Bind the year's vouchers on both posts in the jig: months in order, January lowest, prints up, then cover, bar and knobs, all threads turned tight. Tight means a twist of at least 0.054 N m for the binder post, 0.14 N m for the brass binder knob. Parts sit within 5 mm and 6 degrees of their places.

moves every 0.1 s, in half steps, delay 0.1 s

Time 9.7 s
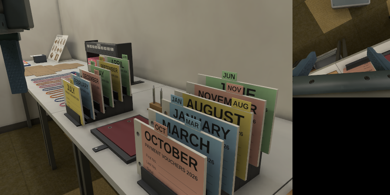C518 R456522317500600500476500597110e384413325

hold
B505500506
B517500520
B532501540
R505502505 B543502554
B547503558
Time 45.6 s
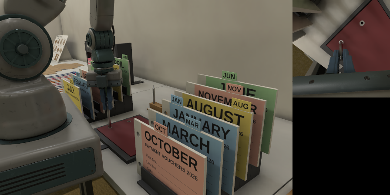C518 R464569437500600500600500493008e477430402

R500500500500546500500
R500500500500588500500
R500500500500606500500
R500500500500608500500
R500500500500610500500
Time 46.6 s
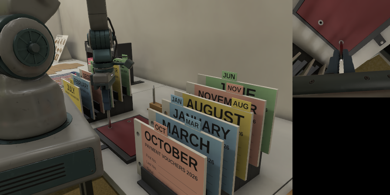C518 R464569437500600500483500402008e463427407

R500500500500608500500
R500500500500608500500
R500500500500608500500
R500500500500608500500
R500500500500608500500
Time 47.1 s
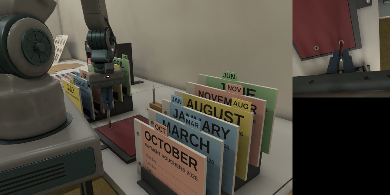C518 R464569437500600500407500464008e456427410

R500500500500608500500e464500511
R500500500500610500500
R500500500500610498500
R500500500500608500500
R500500498500608500500
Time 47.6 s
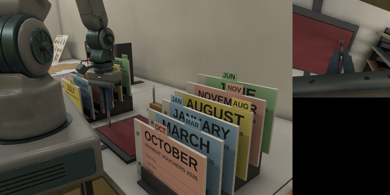C518 R464569437500600500421500562008e447427413

R500500498500608500500
R500500500500608500500
R500498500500608500500
R500498500500610500500
R500500500500610500500
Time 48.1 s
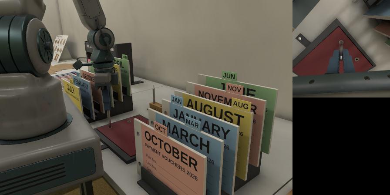C518 R464569437500600500512500599008e439428415

R500500500500608498500
R500498500500608498500
R500498498500610500500
R500500498500610500500e455516516
R500500498500610500500
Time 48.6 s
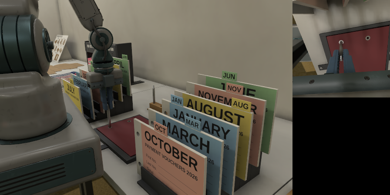C518 R464569437500600500591500541008e429431419

R500500500500610500500
R500500500500602500500
R500500500500564498500
R500500500500524498500
hold
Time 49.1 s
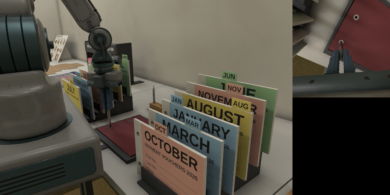C518 R464569437501600500593499464008e419435422

hold
R500500498500500500511
hold
hold
hold
R500488500e489496492
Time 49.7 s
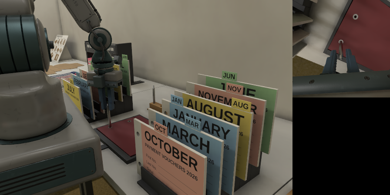C518 R464569437500600500593500463019e419435422

R500474500e482488481
R504454503500498500500e483478465
R513442508500494500500e485474460
R533448525500486500500
R555464544500478500503
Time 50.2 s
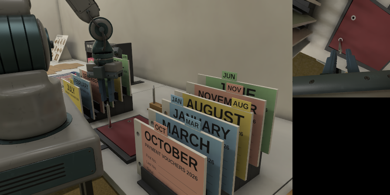C518 R465560438500600500594500465019e416431415

R574480561498470500500
R584488568500464500500
R585492570500464500500
R586494568500464500500
R583496570500462500500
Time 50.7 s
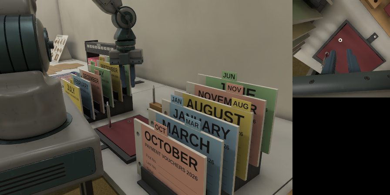C518 R484554454500600500600500492022e426436424

R575500571502462500500
R559508573502464500500e545544540
R541516572502464500500
R524524572500464500500
R517526567500468500500
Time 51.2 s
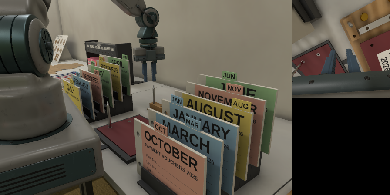C518 R502555473500600500596500527022e439447436

R511520550502476500500
R508512531502476498500
R504504513502446500500
R501502504500410500500
R502500500500394500500
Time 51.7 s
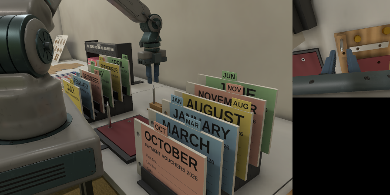C518 R505560485500600500581500558022e445454440

R498498500500390500500
R500498498500388500500e528482484
R500498498500388500500
R500500500500390500500
R500500500500390502500
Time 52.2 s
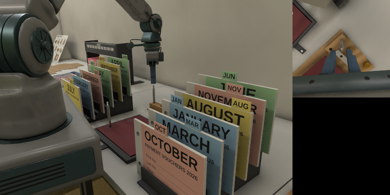C518 R505559485501600500492500600022e454449436

R500500500500388502500
R500500498500388500500
R500500498500390500500e527494481
R500498500500390500500
R500500500500390500500
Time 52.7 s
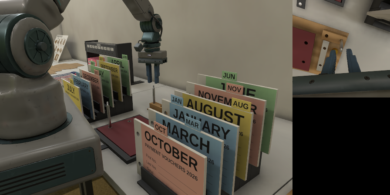C518 R505560485500600500410501543022e463446430

R500500500500390500500
R500500498500388500500
R500500500500388500500
R500500500500390500500
R500500500500390500500e530502484
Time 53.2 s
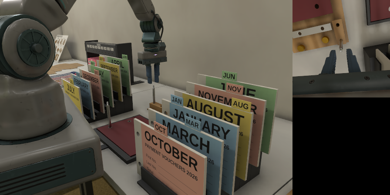C518 R505560485501600500417500444022e472445425

R500500498500388500500
R500500498500388500500
R500500498500390500500
R500500500500398500500
R500500500500436500500
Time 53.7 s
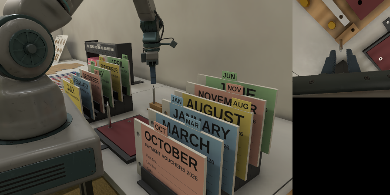C518 R505560485501600500507500400022e482446420

R500500500500476500500
hold
hold
R500504500
R500510500
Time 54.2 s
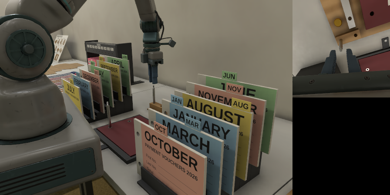C518 R505560485501600500536500407022e484447419

R500522502
R500530502e502514516
R500534500e502516516
R502532500e504518513
R500524500e505516509
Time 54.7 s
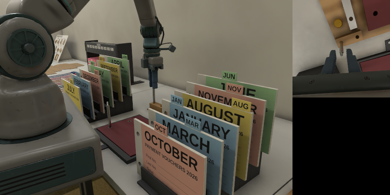C518 R505566485501600500536500407022e485450421

R500514500e503508506
R500506500e501504504
Re500502502
hold
R500498498500500502478
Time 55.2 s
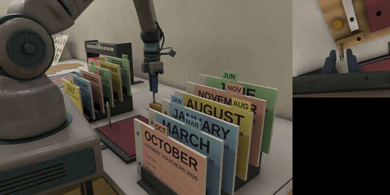C518 R505570485501600500536500407022e486452423

hold
R500500500
hold
hold
hold
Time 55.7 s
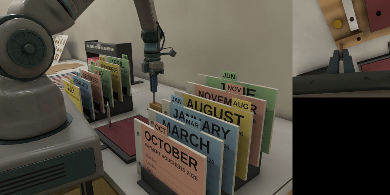C518 R505570485500600500536500407008e486452423

hold
hold
R500502500
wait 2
R500494500500496498500
R500482500500490498500
R499464496500480500500
R498450488500470500500
R493454463500466500500
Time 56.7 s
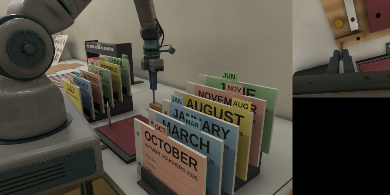C518 R504566485500600500543499410008e486450421

R484464439500466500500
R477476416500466500500
R471484405500464502500
R456494409500464502500
R442502421500464500500
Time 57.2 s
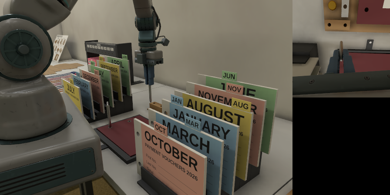C518 R500557467500600500570500428008e484437406

R433514440498464500500
R434522455498464500500
R446528466500466502500e485494506
R459528472500470502500e492500511
R474524480500478500500
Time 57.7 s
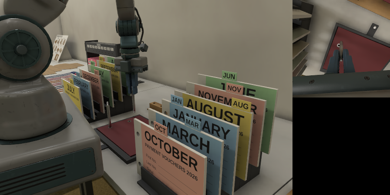C518 R484561452500600500590500456008e479431401

R485516490500486500500
R494506497500492500500
hold
R500500498
hold
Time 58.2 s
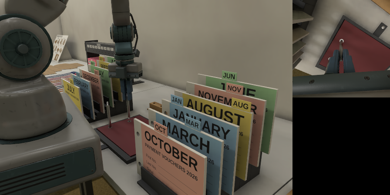C518 R480565449500600500595500467008e479432403

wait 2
R500500500
R500504500
R500508500
R500510500
R500510500
R500510500
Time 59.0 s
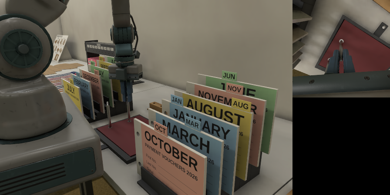C518 R480567449500600500594500467008e479432404

R500508500
R500504498500508500500
R500502498500546500500
R500502500500586500500
R500502500498606500500
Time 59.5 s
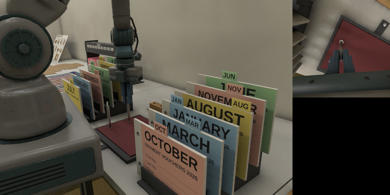C518 R480568449500600500589500454008e478433405

R500502500498610500500
R500502500500610500500
R500502500500610500500
R500502500500610500500e461498523
R500502500500610500500
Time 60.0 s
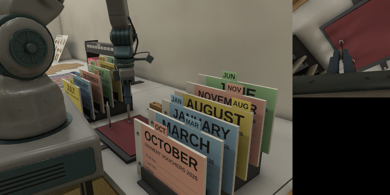C518 R480568449500600500508500400008e470431410

R500502502500610500500
R502502502500610500500
R502502502500610500500
R502502502500610500500
R502502500500610500500
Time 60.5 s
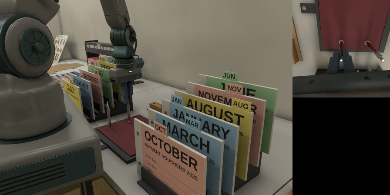C518 R480568449500600500419500441008e461431415

R502502500500610500500e463506519
R502502500500608500500
R502502500500608500500
R502502500500610500500
R502502500500610500500
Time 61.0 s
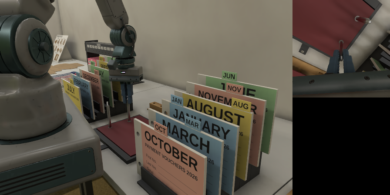C518 R480568449500600500408500539008e451432419

R502502500500610500500
R502502498500608500500e459514523
R502502498500608500500
R500502500500610500500
R500502500500610500500
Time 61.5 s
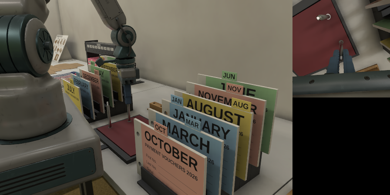C518 R480568449500600500486500599008e441435424

R500502498498610500500
R500502498498608500500
R500502498500608500500e454524524
R500502498500610500500
R498502500498610500500
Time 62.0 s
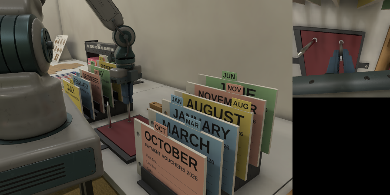C518 R480568449500600500577500563008e431440429

R500502500498608500500
R500502500500608500500
R498502500500610500500e459532519
R498502500498610500500
R498502500498608500500
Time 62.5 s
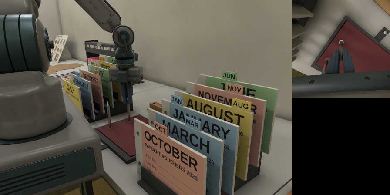C518 R480568449500600500594500466008e420447434

R500502500500600500500
R500502500500564500500
hold
R500502500500504500500
hold
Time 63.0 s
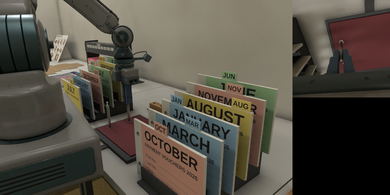C518 R480568449500600500551500414008e414452436

hold
R500502500500498500510
R500502500500498500509
hold
hold
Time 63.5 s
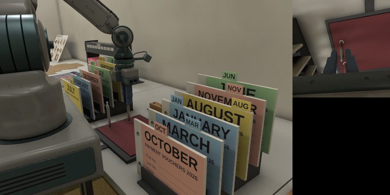C518 R480568449500600500551500414017e414452437

R500500498500492500500e498502502
R500500498500454500500e508492497
R500500500500414500500
R502500500500394500500
R502500500500390500500
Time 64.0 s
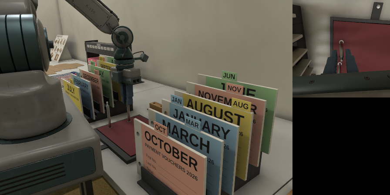C518 R480569449500600500576500435017e417450436

R500500500500390500500e530474484
R500500500500392500500
R500500500500392500500
R500498500500390500500
R500498498500390500500
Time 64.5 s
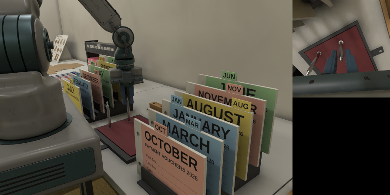C518 R480569449500600500595500531017e426443431

R500500498500392500500e537480483
R500500500500392500500
R498500500500390500500
R500500500500390500500
R500498500498392500500
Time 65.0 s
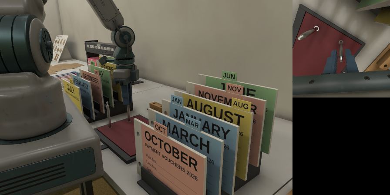C518 R480569449500600500522500598017e437437426

R500498500498392500500
R500500500500390502500e534490485
R502500498500390502500
R500500500500392500500
R500500500500392500500
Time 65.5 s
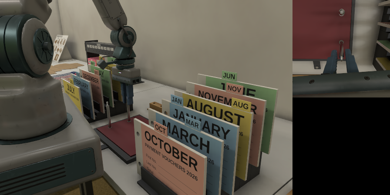C518 R480569449500600500428500569017e447433421

R500500500500392500500
R500500500500392500500
R500500500500392500500
R500500498500392500500
R500500498500392500500
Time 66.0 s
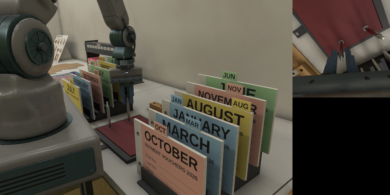C518 R480569449500600500403500474017e457432417

R500500500500390500500e528498486
R500500500500390500500
R500500500500392500500
R500500498500392500500
R500500500500392500500
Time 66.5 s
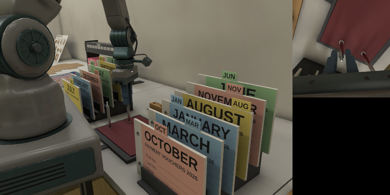C518 R480569449501600500472500404017e466431412

R500500500500392500500e530504486
R500500500500392500500
R500500500500392500500
R500500500500392500500
R500500500500400500500
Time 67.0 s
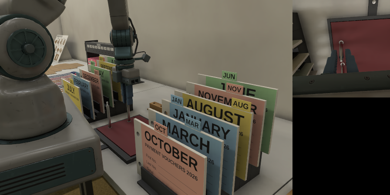C518 R480569449501600500568500427017e475433408

R500500498500436500500
hold
hold
R500500500500502500483
hold
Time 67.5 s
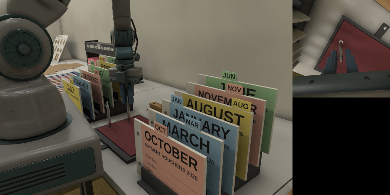C518 R480569449501600500594500467017e480434405

hold
hold
R500500500500506502500
R500500500500544502500e481496509
R500500500500586500500
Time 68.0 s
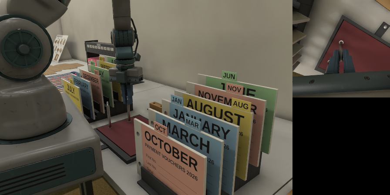C518 R480569449500600500592500461008e480434405

R498500500500606500500
R500500500500610500500
R500500500500610500500
R500500500500608500500
R500500500500608500500
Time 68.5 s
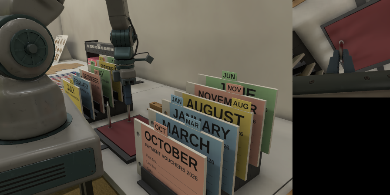C518 R480569449500600500518500402008e470432410

R500500500500608500500
R500500500500608500500
R500500500500608500500
R500500500500610500500e463500519
R500500500500610500500
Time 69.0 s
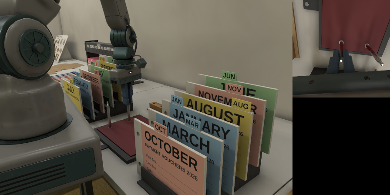C518 R480569449500600500425500434008e462431414

R500500500500608500500
R500500500500608500500
R500500500500608500500
R500500500500608500500e463506519
R500500500500608500500
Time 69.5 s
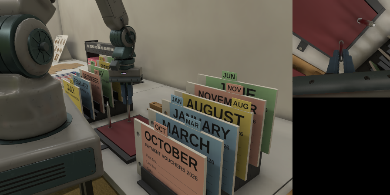C518 R480569449500600500405500530008e453432419

R500500500500608500500
R500500500500608500500
R500500500500610500500
R500500500500610500500e457514520
R500500500500608500500
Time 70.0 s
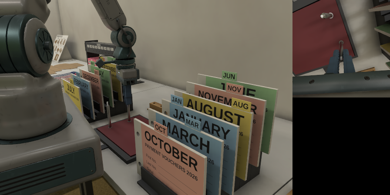C518 R480569449500600500476500597008e443435423

R500500500500608498500
R500500498500608500500
R500500498500608500500
R500500498500608500500e453524522
R500500500500610500500
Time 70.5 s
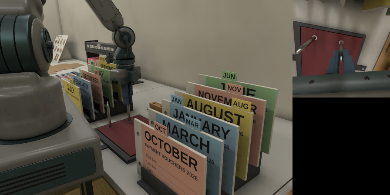C518 R480569449500600500570500571008e433439428

R500500500498610500500
R500498500500608500500
R500500498500608500500
R500500498498610500500e461532519
R500498500498610500500
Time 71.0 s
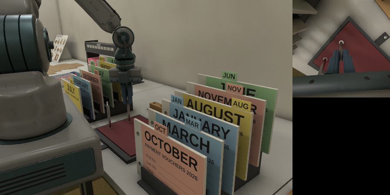C518 R480569449500600500597500477008e422446433

R500500500500608500500
R500500498500600500500e466530515
R500498498498564500500
R500498500498524500500
R500498498500504500500
